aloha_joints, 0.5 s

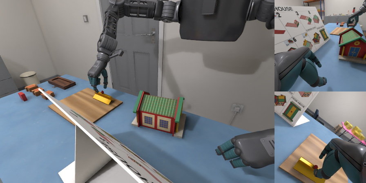R joints 110 59 -135 102 59 -37 62, 592 -339 80, 0 0 -100, 100 0 0, 21, tips 15 22 124, 15 73 126, 6 43 74, -10 40 66. L joints 57 30 -45 49 96 -76 -34, 646 225 69, -34 -34 -88, -71 71 0, 21, tips 15 -22 124, 16 -73 126, 6 -43 74, -10 -40 66. Torso joints 341. Base. Camera 979 186 397, -69 -53 -48, -59 81 -5
[0.995, 0.530, -0.781, 0.851, 1.672, -1.322, -0.600, 0.22, 0.015, -0.022, 0.124, 0.016, -0.073, 0.126, 0.006, -0.043, 0.074, -0.010, -0.040, 0.066, 1.926, 1.036, -2.349, 1.772, 1.024, -0.639, 1.082, 0.22, 0.015, 0.022, 0.124, 0.015, 0.073, 0.126, 0.006, 0.043, 0.074, -0.010, 0.040, 0.066, 0.341, 0.000, 0.000, 0.000]

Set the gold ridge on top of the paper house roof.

[0.995, 0.529, -0.781, 0.850, 1.672, -1.321, -0.601, 0.21, 0.015, -0.022, 0.124, 0.016, -0.073, 0.126, 0.006, -0.043, 0.074, -0.010, -0.040, 0.066, 1.864, 1.051, -2.309, 1.771, 0.970, -0.642, 1.111, 0.15, 0.015, 0.025, 0.125, 0.015, 0.067, 0.126, 0.006, 0.043, 0.074, -0.010, 0.040, 0.066, 0.341, 0.000, 0.000, 0.000]
